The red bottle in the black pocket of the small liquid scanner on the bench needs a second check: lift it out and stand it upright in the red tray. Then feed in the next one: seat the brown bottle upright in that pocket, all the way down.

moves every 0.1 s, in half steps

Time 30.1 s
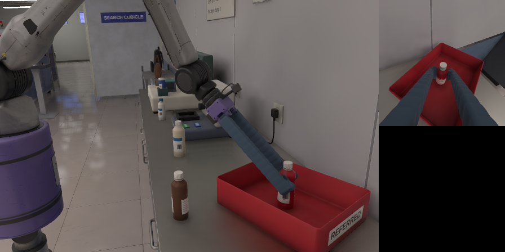C517 R569607449564571470458500409043e451437489

hold
hold
R498504499500500500540
R498504499500500500540
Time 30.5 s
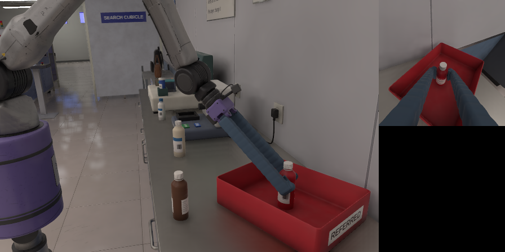C517 R569607450564571470458500409044e451437488

R498502499500500500540
R498496499500500500536
hold
hold
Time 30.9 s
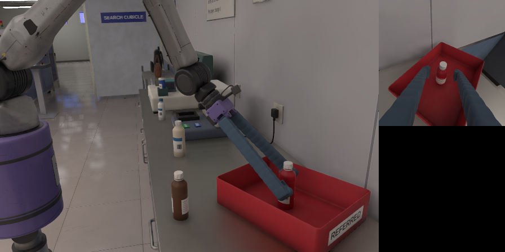C517 R569608449564571470458500409100e451437488

R497494500
R486484505
R473470509
R457450517
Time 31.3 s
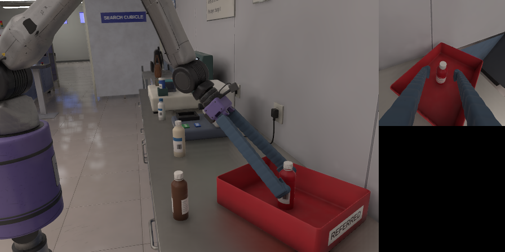C517 R566605451564571470458500409099e448434489

R443438525
R435430528
R429430526
R423434522500502503500
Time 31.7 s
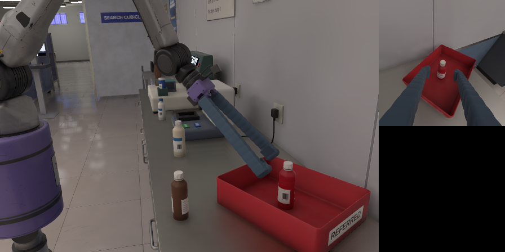C517 R553591457564571470458500409100e435421493

R416444514500508503500
R406464504502518504500
R399484493502528504500
R395494485502534504500
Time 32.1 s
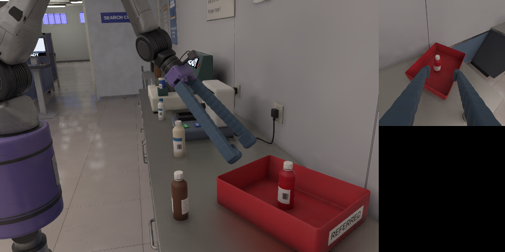C517 R534583458560571464448501415100e422411499

R394498484501536506500
R394496484501536506500
R394496484501536506500
R395496485502536504500
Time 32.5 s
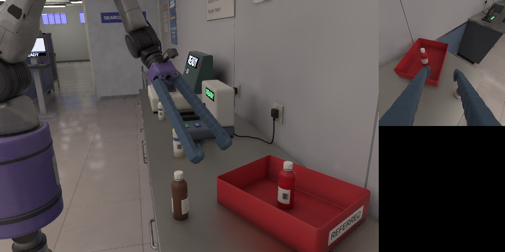C517 R512582455549573452429501430100e415407505

R395498485502538504500
R400498486501536506500
R410498489501534506500
R432498490499526504500
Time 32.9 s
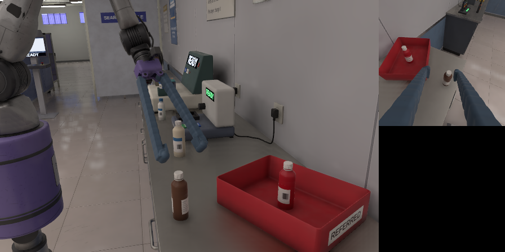C517 R491582453535574443414501449100e411404509

R452498493500518503500
R475500496500512503500
hold
hold
